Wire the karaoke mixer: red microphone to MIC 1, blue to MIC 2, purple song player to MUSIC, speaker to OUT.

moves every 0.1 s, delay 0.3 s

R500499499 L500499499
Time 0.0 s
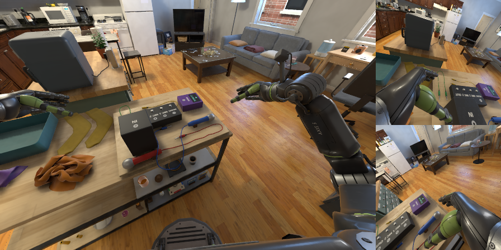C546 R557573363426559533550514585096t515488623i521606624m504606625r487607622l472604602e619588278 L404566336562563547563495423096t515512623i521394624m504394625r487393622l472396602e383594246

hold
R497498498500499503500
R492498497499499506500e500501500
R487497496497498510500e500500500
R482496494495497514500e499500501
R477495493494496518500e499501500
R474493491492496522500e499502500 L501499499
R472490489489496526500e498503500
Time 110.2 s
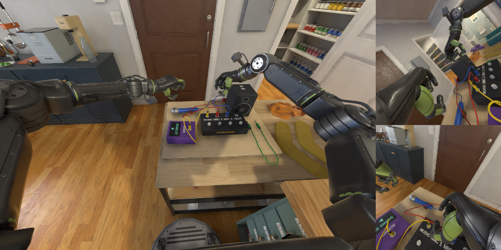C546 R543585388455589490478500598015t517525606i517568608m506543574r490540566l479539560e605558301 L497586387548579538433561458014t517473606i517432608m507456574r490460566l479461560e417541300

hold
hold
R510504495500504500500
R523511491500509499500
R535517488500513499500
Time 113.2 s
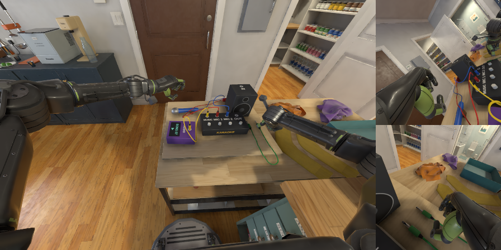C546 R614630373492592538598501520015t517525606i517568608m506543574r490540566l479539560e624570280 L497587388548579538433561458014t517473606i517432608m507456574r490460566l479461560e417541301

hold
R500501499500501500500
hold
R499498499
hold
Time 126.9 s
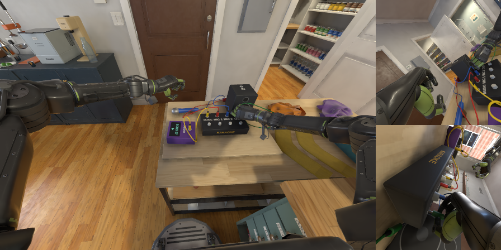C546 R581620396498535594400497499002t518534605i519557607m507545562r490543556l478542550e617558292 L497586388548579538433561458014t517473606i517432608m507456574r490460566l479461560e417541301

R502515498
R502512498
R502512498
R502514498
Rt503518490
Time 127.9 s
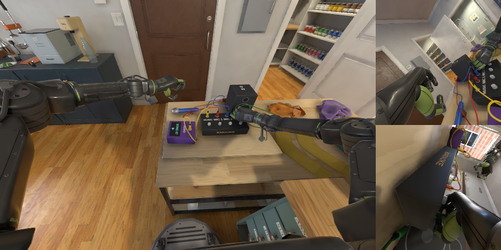C546 R581624397498534594400497499001t516535605i518558607m507545562r490543556l478542550e616561294 L497586388548579538433561458014t517473606i517432608m507456574r490460566l479461560e418541302

R500501499t500499500i500501500
Rt500497500i500502500
R500501499t500494500i500504500
R500499499t501491500i499509499m500499505r500498504l500498504
R500497499t501493501i498509499m500498507r500499503l501497504
R500496498t501497501i499505500m500498508r500498507l500499504
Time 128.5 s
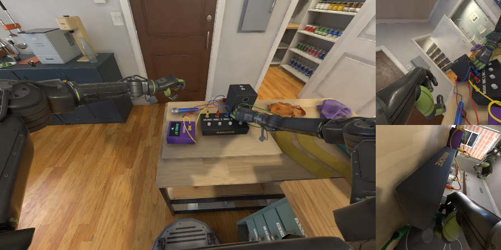C546 R581624396498536593400497499003t515534605i518560608m507545562r490543556l478542550e616560293 L497587388548579538433561458014t517473606i517432608m507456574r490460566l479461560e417541301

R501496493t501500501m500498505r500500504l500500502
R501496487m500499505r500500504l500500502
R501492478i500499500m500501504r500500502
R501489472500500501500r500500502l501500502
R501491479498503504500r500500502
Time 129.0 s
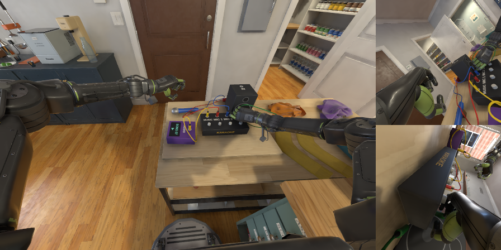C546 R581624395498535594400497499015t517526606i517569607m507543570r490541562l478540555e617560292 L497586387548579538433561458014t517473606i517432608m507456574r490460566l479461560e417541301

R500494490496506507500r500500502l501500502
R498495495495508510500
R499494496494509513500r500499501
R500494495493510514500l500499501
R500494495493511514500
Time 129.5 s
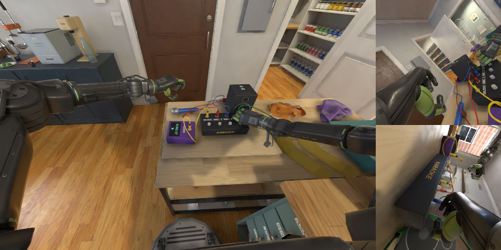C546 R582620385501538592400492504015t517526606i517568607m507544574r490541565l479540558e624558283 L497586388548579538433561458014t517473606i517432608m507456574r490460566l479461560e417541301

R500493495493511514500
R501494496494510512500
R500496498497506507500
R499498499499502503500
R499498499
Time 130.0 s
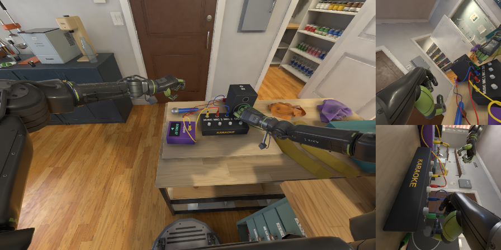C546 R583618383506550586408469525015t517526606i517568607m507544574r490540566l478539559e627560277 L497587388548579538433561458014t517473606i517432608m507456574r490460566l479461560e417541301

hold
hold
hold
R498493499499503503500t498488503i498512503
R497486499497507507500t498484511i498520515
R497481499496509510500t498481516i498519516
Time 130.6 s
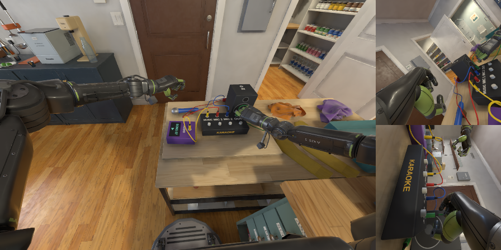C546 R583618383507554584412463531015t517526606i517568607m507544574r490540566l478539559e628561276 L497587388548579538433561458014t517473606i517432608m507456574r490460566l479461560e417541301

R496478500496511512500t500487513
R497478501495512513500t500493507
R498480501494512513500t500498502
R499482502494512513500
R500483503495512513500
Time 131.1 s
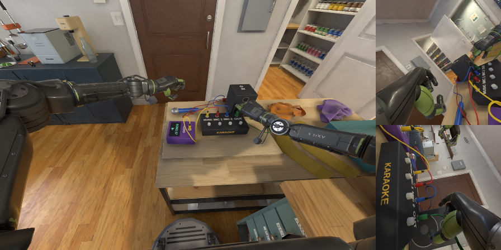C546 R582610383510560579425452546047t515505622i515590624m507544574r490540566l478539559e629560274 L497586388548579538433561458014t517473606i517432608m507456574r490460566l479461560e417541301

R501484504495513513500e495484508 Le502501501
R501485505494513513500
R501485506494513512500
R503486505495512512500e496495506
R503487505495512513500e496497506
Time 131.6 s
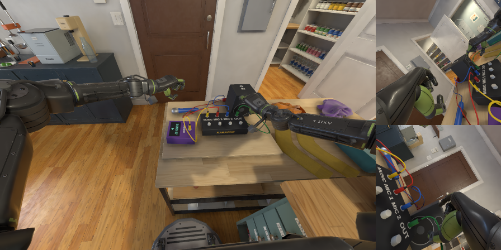C546 R583601385511571570452442566047t515504623i515589624m507544574r490540566l478539559e628552276 L497586388548579538433561458014t517473606i517432608m507456574r490460566l479461560e417541301

R505489505495513513500
R505488505495513512500
R506490505495513512500
R506490505495513512500
R506491505495513512500
